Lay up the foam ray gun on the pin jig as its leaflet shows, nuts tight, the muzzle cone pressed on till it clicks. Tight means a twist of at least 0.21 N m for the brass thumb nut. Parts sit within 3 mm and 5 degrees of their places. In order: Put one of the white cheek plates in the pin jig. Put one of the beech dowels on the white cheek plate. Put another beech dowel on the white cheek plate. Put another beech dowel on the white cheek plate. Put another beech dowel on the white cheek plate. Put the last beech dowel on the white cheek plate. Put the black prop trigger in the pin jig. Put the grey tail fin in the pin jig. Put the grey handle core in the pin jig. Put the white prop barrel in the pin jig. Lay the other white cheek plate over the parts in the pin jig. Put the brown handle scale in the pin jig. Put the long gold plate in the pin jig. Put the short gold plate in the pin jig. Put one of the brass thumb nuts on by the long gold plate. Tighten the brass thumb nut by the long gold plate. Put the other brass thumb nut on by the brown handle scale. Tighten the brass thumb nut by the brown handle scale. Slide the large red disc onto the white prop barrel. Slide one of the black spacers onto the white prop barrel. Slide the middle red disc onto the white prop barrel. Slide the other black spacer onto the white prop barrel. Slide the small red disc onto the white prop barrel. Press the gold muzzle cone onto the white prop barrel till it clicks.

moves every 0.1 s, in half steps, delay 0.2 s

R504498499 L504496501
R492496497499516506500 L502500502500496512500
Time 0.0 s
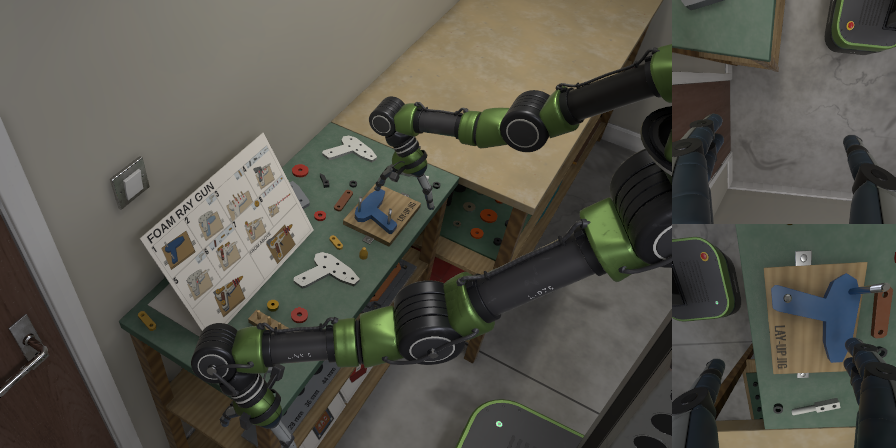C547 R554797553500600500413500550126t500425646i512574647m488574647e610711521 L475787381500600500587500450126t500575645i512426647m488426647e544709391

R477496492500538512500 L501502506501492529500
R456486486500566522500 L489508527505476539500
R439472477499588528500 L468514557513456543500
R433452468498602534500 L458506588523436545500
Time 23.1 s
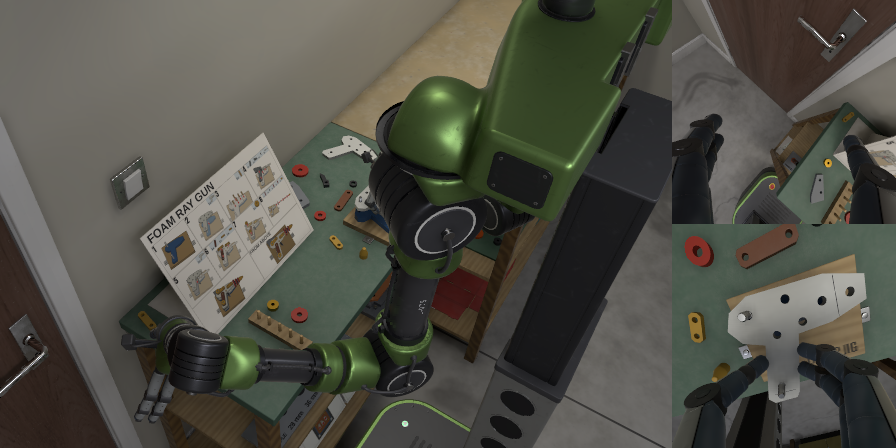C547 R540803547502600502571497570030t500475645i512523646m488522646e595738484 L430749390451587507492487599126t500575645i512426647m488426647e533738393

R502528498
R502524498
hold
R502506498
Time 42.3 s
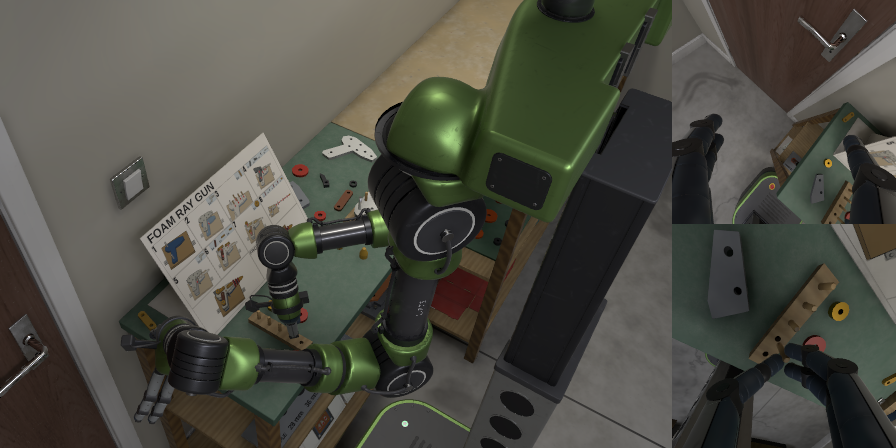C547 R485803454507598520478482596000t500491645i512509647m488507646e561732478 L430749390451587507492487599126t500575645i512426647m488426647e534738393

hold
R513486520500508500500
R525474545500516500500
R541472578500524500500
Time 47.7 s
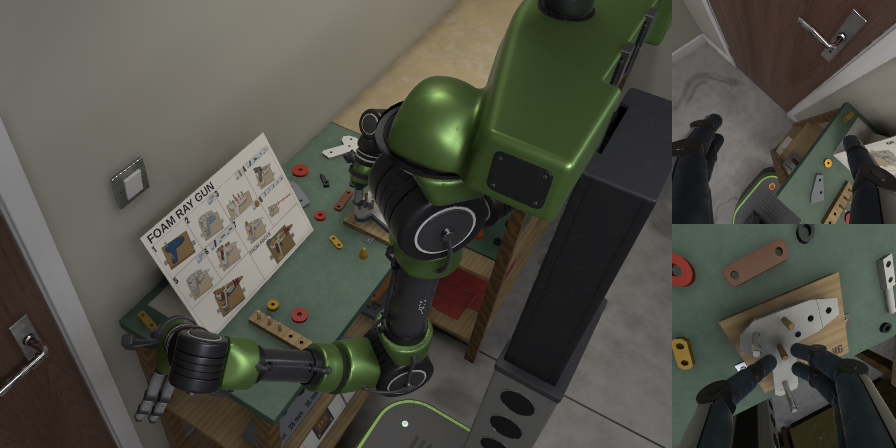C547 R533801550523597510572476565015t500483645i512516646m488515646e590738491 L430749390451587507492487599126t500575645i512426647m488426647e533738393

R502488498
hold
hold
R493484484498494500500m500501500
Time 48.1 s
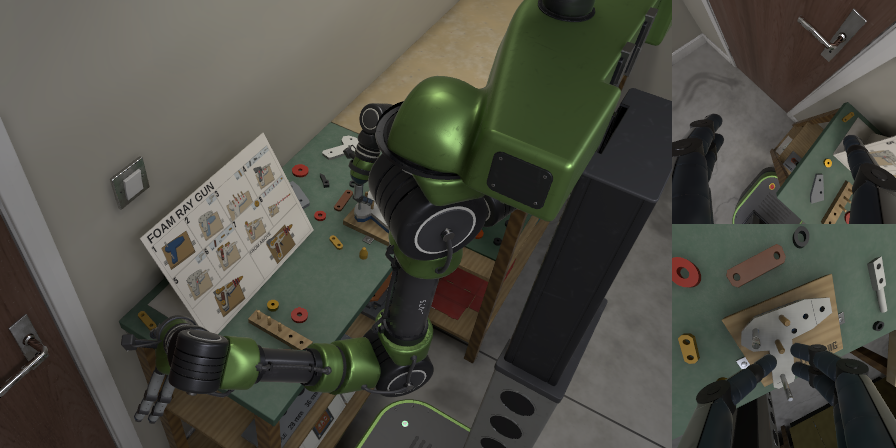C547 R533798550523597509572476565015t500483645i512516646m488515646e590738491 L430749390451587507492487599126t500575645i512426647m488426647e533738393

R482470466498486500500
R459472432498478500500
R442486401498470500500
R432502380498466500500
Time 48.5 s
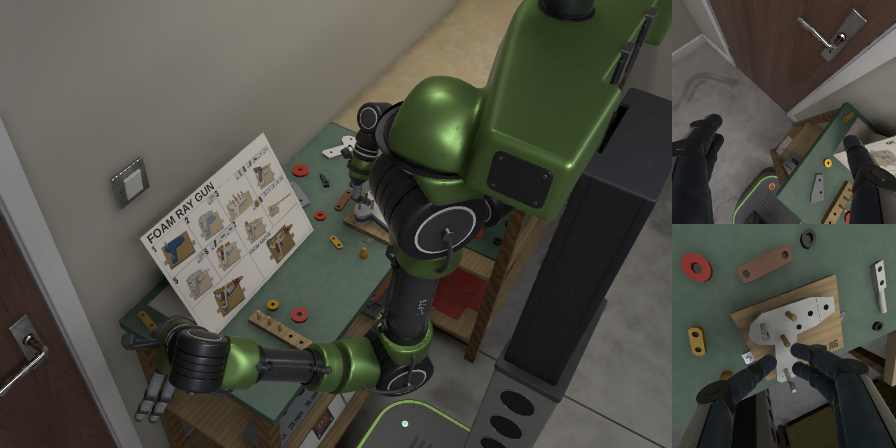C547 R530794545523597510567477570015t500483645i512516646m488516647e590738490 L430749391451587507492487599126t500575645i512426647m488426647e533738393

R429510374498464500500
R429512372496462501500
R429514372496460501500
R429514372496458501500
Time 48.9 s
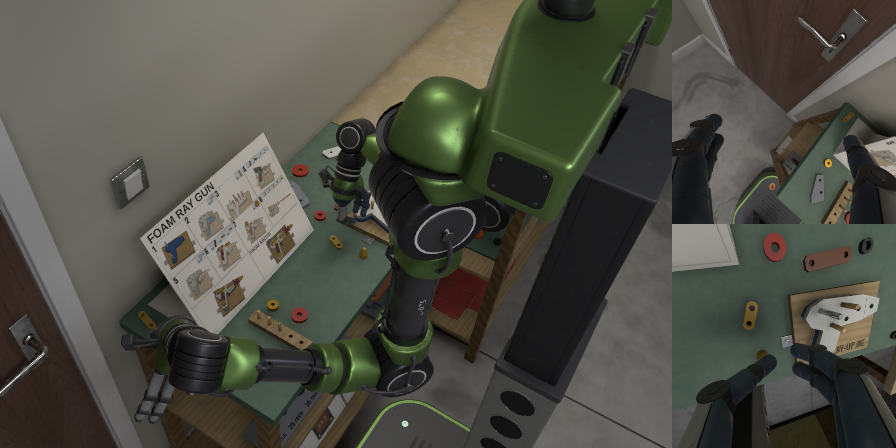C547 R518795525521597514551477583015t500483645i512516646m488516647e590738488 L430749390451587507492487599126t500575645i512426647m488426647e533738393

R427514373496456501500
R427512372494454499500
R427510372494454499500
R427510372494456499500
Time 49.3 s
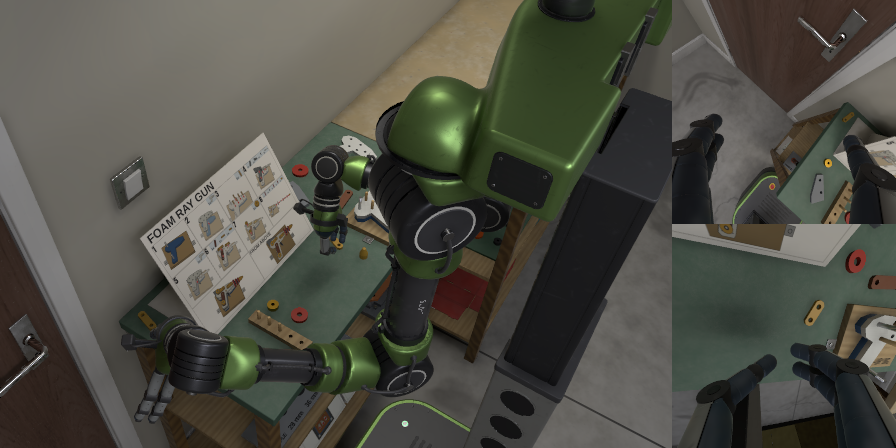C547 R505798503517597518528478593015t500483645i512516646m488516647e584738488 L430749390451587507492487599126t500575645i512426647m488426647e533738393

R427510373496458501500
R426512375496460501500
R428512376496462501500
R432514387496466501500
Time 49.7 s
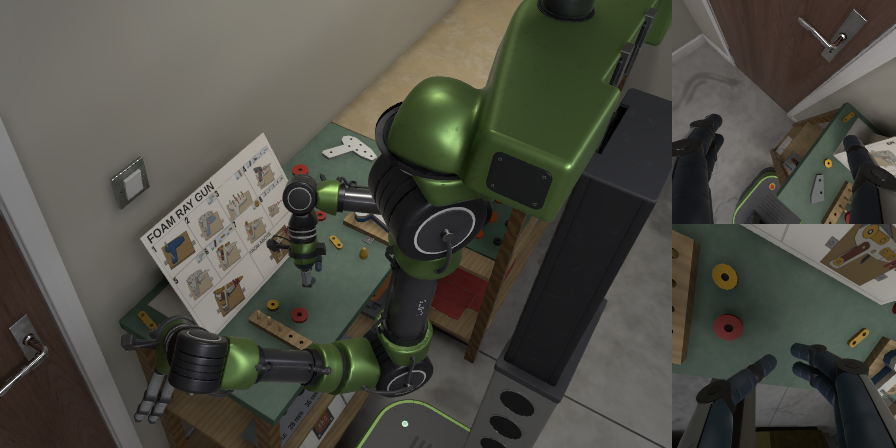C547 R492800481513597520503479598015t500483645i512516646m488516647e572736486 L430749390451587507492487599126t500575645i512426647m488426647e533738393

R440516400496472501500
R453518421496476501500
R466520439496478501500
R480514462
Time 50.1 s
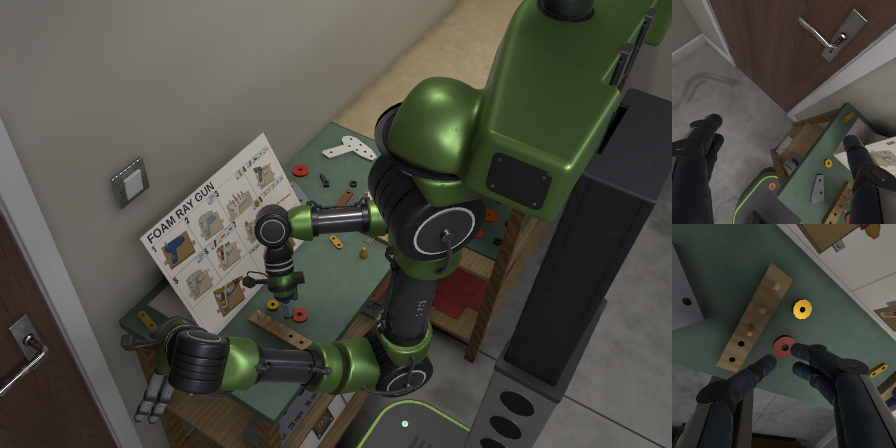C547 R481803463510597521485481597015t500483645i512516646m488516647e558731481 L430749390451587507492487599126t500575645i512426647m488426647e533738393

hold
hold
hold
R502498500500500500500
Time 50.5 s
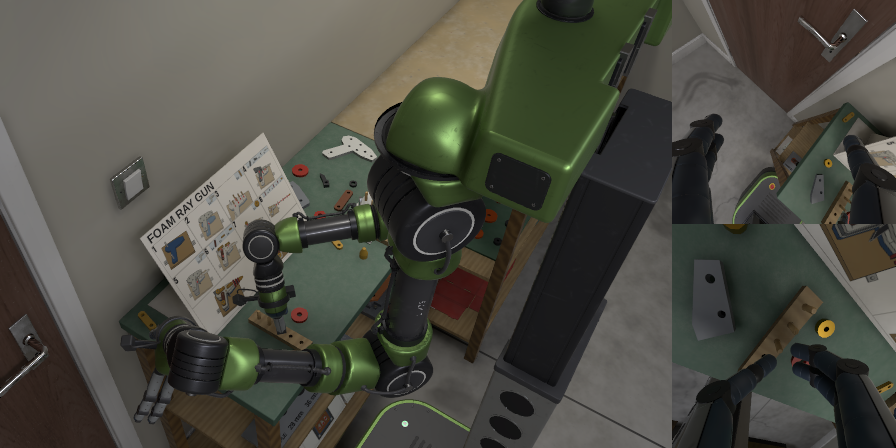C547 R478805459508598520479482596015t500483645i512516646m488516647e554729479 L430749390451587507492487599126t500575645i512426647m488426647e534738393

hold
hold
R504512501
R506524499
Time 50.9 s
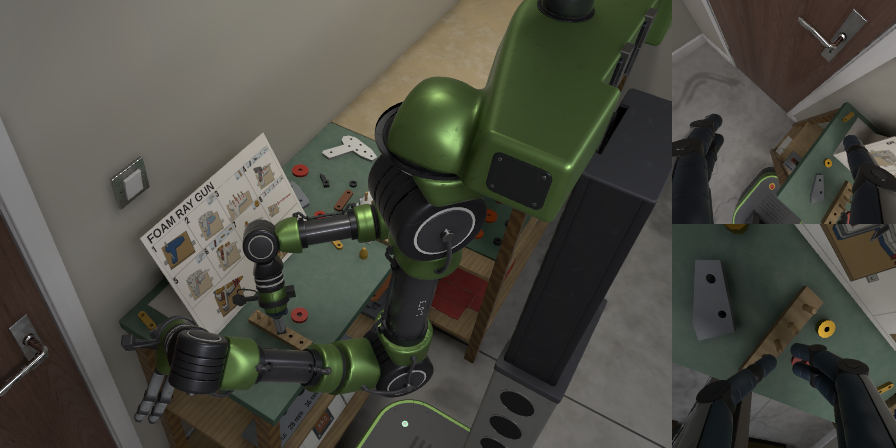C547 R478805459508598520479482596015t500483645i512516646m488516647e553729479 L430749390451587507492487599126t500575645i512426647m488426647e534738393

R506530499
R504526499
hold
R504506501
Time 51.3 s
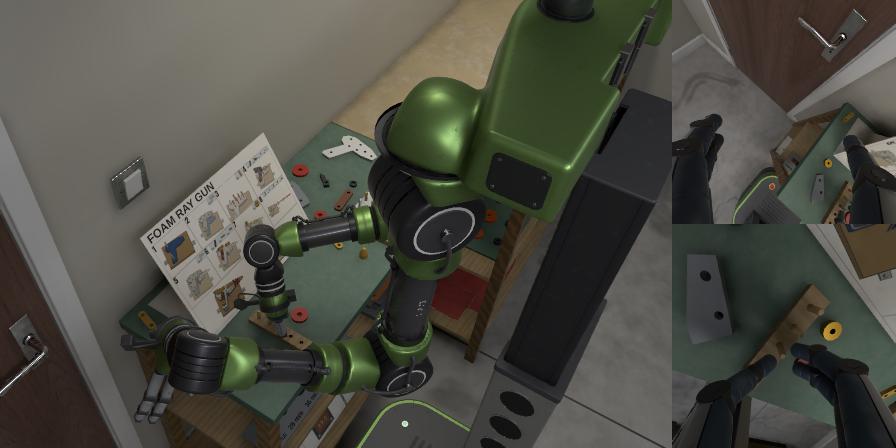C547 R479809458508598520479482596015t500483645i512516646m488516647e553728478 L430749390451587507492487599126t500575645i512426647m488426647e534738393

hold
hold
hold
R502498500500498500500t500504500i500497500m500496500
Rt500505500i500496500m500495500
